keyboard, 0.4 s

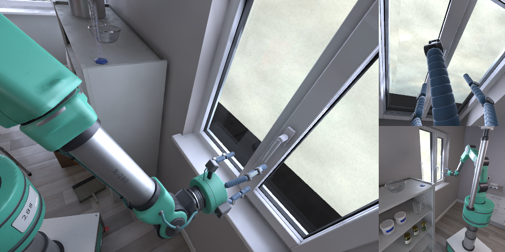R 278 469 334, 85 0 53, -25 88 40, 128. Camera 1803, 12 68 73, 98 -18 0

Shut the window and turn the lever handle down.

esc
